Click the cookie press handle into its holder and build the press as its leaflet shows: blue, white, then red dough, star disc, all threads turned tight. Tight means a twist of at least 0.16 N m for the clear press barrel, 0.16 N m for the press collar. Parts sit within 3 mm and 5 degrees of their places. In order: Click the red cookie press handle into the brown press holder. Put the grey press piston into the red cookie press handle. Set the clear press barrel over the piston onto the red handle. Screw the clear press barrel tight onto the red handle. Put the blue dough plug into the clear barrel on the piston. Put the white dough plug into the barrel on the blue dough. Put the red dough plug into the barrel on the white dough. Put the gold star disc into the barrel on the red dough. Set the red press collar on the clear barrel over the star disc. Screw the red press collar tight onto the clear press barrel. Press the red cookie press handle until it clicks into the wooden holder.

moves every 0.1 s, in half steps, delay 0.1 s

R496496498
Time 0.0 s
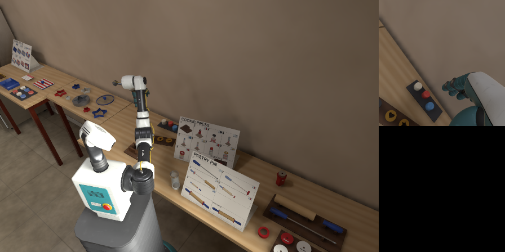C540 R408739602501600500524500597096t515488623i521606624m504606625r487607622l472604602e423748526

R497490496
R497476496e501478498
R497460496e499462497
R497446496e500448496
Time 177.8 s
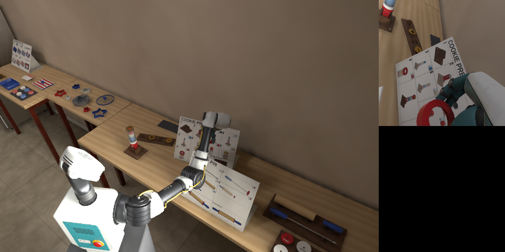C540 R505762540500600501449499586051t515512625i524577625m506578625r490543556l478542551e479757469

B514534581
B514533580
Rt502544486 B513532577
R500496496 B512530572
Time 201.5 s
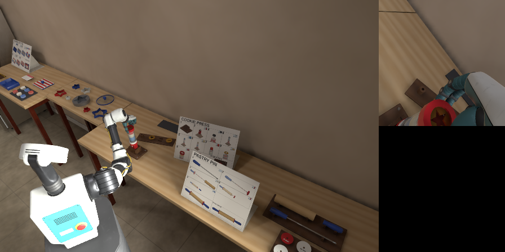C540 R383789594499600501539500592050t515512624i524577625m506578625r490541556l478542551e383780503

R497512496498610499500
R497512496499596497500
R498510495499578497500
R498510495498548499500
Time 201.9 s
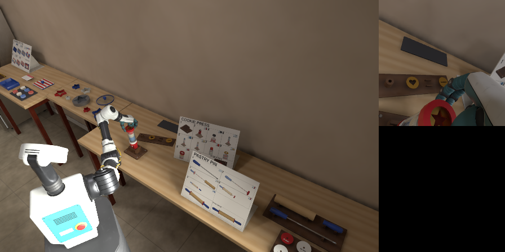C540 R383789594500600502590499544050t515512624i524577625m506578625r490543556l478542551e373767508

hold
hold
hold
R497502494t502523496i498488498m500488497
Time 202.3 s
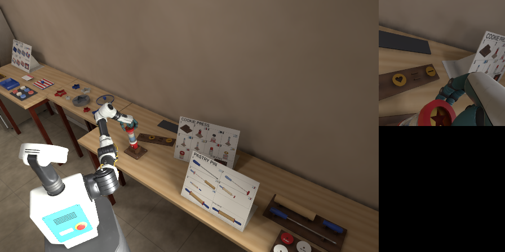C540 R384789594500600502595500531050t515512624i524577625m506578625r490543556l478542551e372765509

R497494494t499500500i500499500m500499500
R496494495498500499500t500498500i500502500m500502500
R497494496498496499500t500497500i500504500m500504500
R498494495500474500500t501492499i500511500m500511500r500499502l500499501
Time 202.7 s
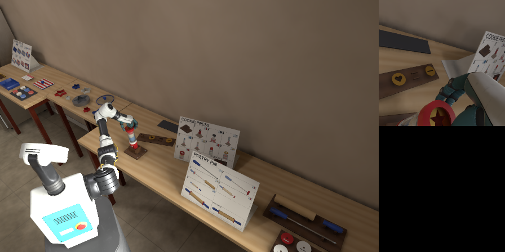C540 R383789594500600500595500531055t514509624i524579625m506580625r490543556l478542551e372764509

R498496495500448500500t501492500i500513500m500512500r501497503l501497503
R500496496500424500500t500496500i500507500m500506500r500498506l500499504
R499496497500408500500t500501500r500499504l500499503
R499496497501402498500t500503500m500498500r500500503l501499506
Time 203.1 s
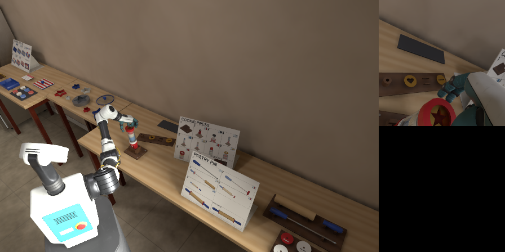C540 R383789594500600500575500566073t515502624i524590625m506590625r490540560l478540554e378776505

R499496497501398498500r500500502
R499496497500398500500r500500502
R497496496499398502500r500500502
R496496498499400502500r500500502
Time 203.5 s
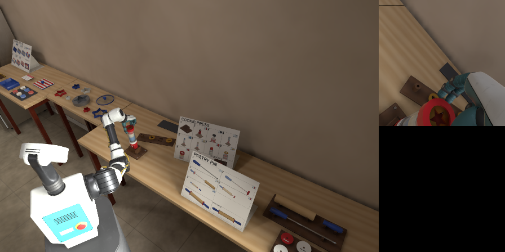C540 R383789594501600500513500599069t515504624i524589625m506589625r490540563l479539559e392783503

R497496496500400500500r500500502
R497496496499400502500r500500502
R499496497499400502500
R499494497499398502500
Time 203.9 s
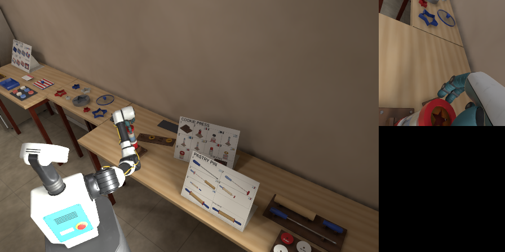C540 R383789594501600500445501584069t515504624i524589625m506589625r490540565l479539559e404777506

R499496497499402502500
R500494496499414502500
R498494495499430502500
R498494495500458500500
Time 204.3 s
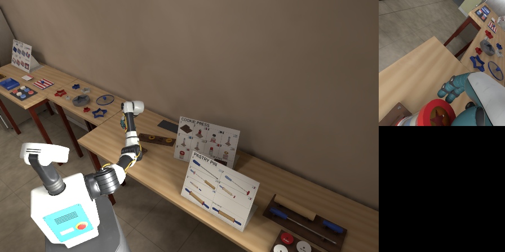C540 R383789594501600500406501533069t515504624i524589625m506589625r490540566l479539559e403762514

hold
R500496496500498500500
Rt500506500i499495500m500495500
hold
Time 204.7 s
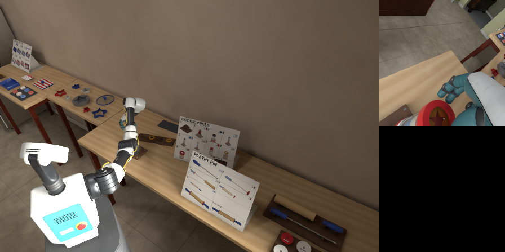C540 R383789594500600500402500521069t515505624i524589625m506589625r490540566l479539559e401759515

Rt500506500i500495500m500495500
Rt500505500i500495500m500495500
Rt500505500i500495500m500495500
Rt500500501i500495500m500495500
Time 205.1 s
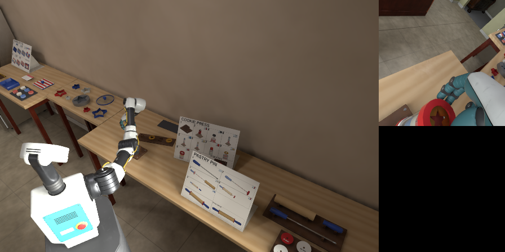C540 R383789594500600500402500521056t515511624i524582625m506582625r490540566l479539559e401759515

Rt500501500i500499500m501500500
Rt501517498i499493499m500494498r500500499l500501499
Rt502535493i499486498m500487497r500500497l500500498
Rt504544487i498479496m499480494l501500497
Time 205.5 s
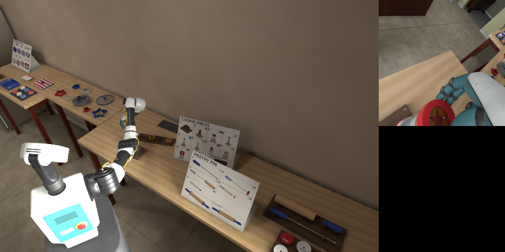C540 R383789594500600500402500521053t515512624i524580625m506580625r490540565l479539559e401759515

R498498495500502500500r500500497l501500497
R498504495500516500500t504543487i498477496m499478494r500500497
R499512497502532501500m500478494r500500497l500500498
R499512497502548501500i498477495r500500497l500500498
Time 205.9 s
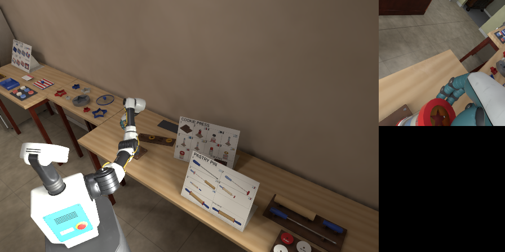C540 R383789594500600500404500528051t515514624i524580625m505580625r490540561l479539556e403763513

R499512497500560500500
R497514496498578499500t505543486r500501497l500501498
R497514496497592501500
R497512496499598502500
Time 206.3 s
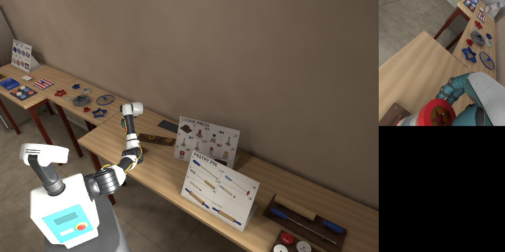C540 R383789594501600501427500569050t514514624i525579625m506580625r490541558l479540553e405776506

R499512497500598500500i497478496r499501498l500501499
R498512499500600500500
R498514499498602499500
R499514497498600499500r500502499l500501499
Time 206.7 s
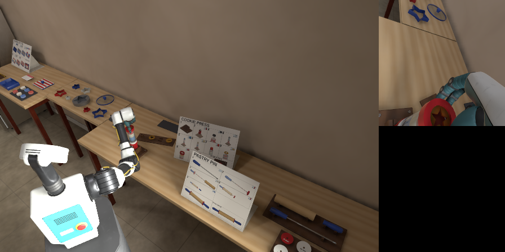C540 R383789594500600501488499599051t514514624i525580625m506580625r490542556l478541552e394783503

R499514497498602499500
R499514497498602499500
R499512497498598499500
R499512497499586497500
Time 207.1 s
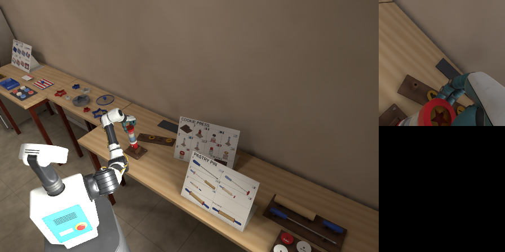C540 R383789594499600501555500583051t514514624i525580625m506580625r490543556l478542551e380778504

R500512496499570497500t508543486
R498512495498542499500
R500512496498518499500t513544486
hold
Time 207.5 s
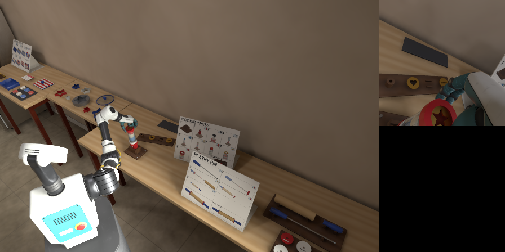C540 R383789594500600502583499556050t510514624i525579625m507580625r490543556l478542551e375772506

hold
hold
R498504495t507523496i498489498m499488497
R498496495t499500500i500499500m500499500
R500494496t500498500i500502500m500502500
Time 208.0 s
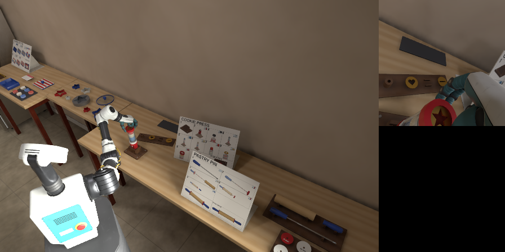C540 R383789594500600501583499555051t511513624i525579625m507580625r490543556l478542551e375772506

Rt500496500i500504500m500504500
Rt502490500i500511500m500510500r500499502l500499501
R498496495t504490500i499511500m499510500r500496504l500500503
Rt504494500i499505500m499504500r500499505l500499504
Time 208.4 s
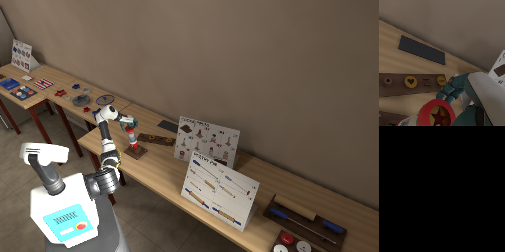C540 R383789594500600501584499554066t511506624i525587625m507587625r490543557l478541551e375772506

R499494497t503496500i499504500m499503500r500499503
R499476497t502499500m500502500r500501505l501498505
R501458494l501498503
R510446481507498504500l501499503
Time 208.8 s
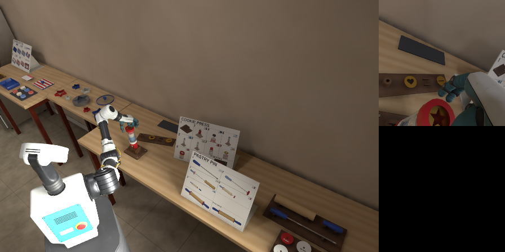C540 R383786594500600501584499554076t515501624i524592626m506592625r490541562l478540557e374771507

R522452466513496509500r500500502l500500502
R533478454522494514500
R540504449529494518500r500499501l500500501
R539534451533494519500r500499501
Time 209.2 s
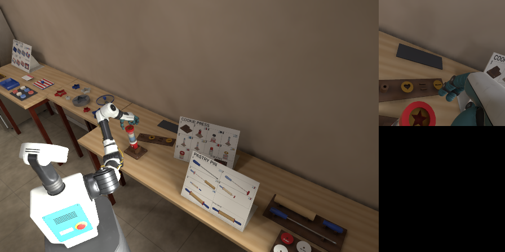C540 R388780588493599512582499557077t515501624i524593626m506593625r490541565l478539559e383782502

R531554458532494521500
R519572472532494521500
R509580482534496522500
R498584495533498524500
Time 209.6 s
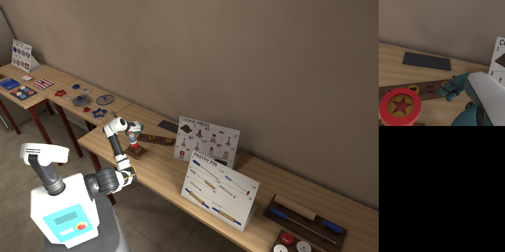C540 R394792582478591534580497560077t515501624i524593626m506593625r490540566l478539559e402800485

R488582505530500525500
R482574513528500524500
R478562516525500522500
R479546518518500516500
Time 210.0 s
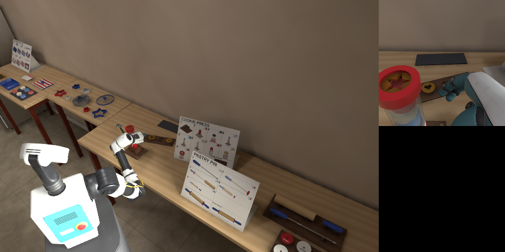C540 R391808584463577552580498560077t515501624i524593626m506593625r490540566l478539559e408807472

R480534521512500511500
R479530523506500505500
R478528525
R479528523
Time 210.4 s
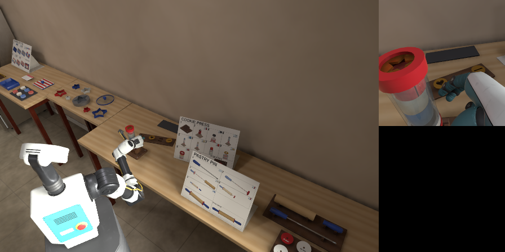C540 R387816589458571557580500560077t515501624i524593626m506593625r490540566l478539559e404807472

R482524522
R489514512
hold
hold
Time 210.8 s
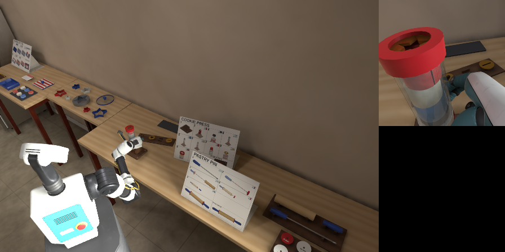C540 R384821593458571557580500559077t515501624i524593626m506593625r490540566l478539559e400807474

hold
hold
R498496499500502500500t500507500i500496500m500495500
hold
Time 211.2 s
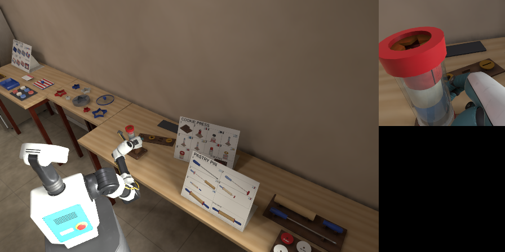C540 R384821593458571557580500559077t515501624i524593626m506593625r490540566l478539559e400807474

Ri500496500m500495500
Rt500506500i500496500m500495500
Rt500505500i500495500m500495500
Rt500505500m500495500
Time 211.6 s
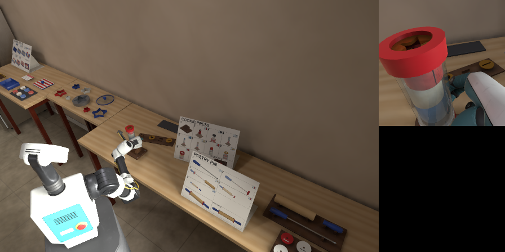C540 R384821593459571557581500559062t515509624i524587625m506586625r490540566l478539559e400807474

Rt500504500i500495500m500495500
Rt500504500i500495500m500495500
Rt500504500i500495500m500495500
Rt500499500i500495500m500501500
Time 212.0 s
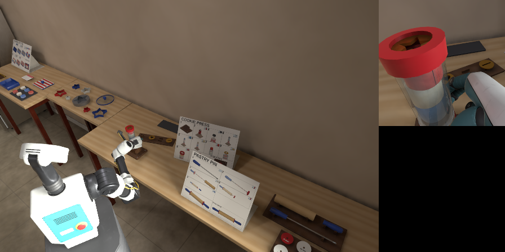C540 R384821593459571557581500559052t515513624i524581625m506581625r490540566l478539559e400807474

Ri500495500m500501500
Rt500508499i499497499m500496499
Rt501525496i499489498m500487497r500500498l501500498
Rt503540489i498481496m499480494r500500497
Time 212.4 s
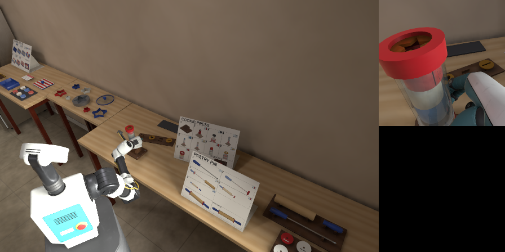C540 R384821593459571557581500559049t515515624i524579625m506580625r490540566l479539559e400807474

Rt504543486i498478495m499479493l501500497
R499494497t504543486i498477495m499477493r500500497
R499490497i498476495r500500497l501500497
R499486497t504542485
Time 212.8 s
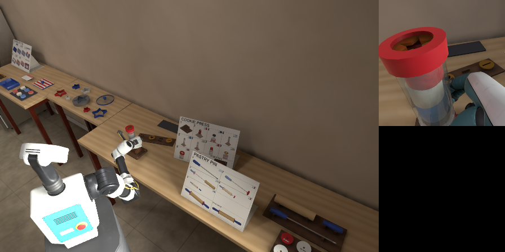C540 R384820593459571557581500559047t515516624i524577625m506579625r490540562l479539556e400807474

R499484497t505543485i497478495r500500497l500500498
Rl500500498
hold
Rr500501498l500501498
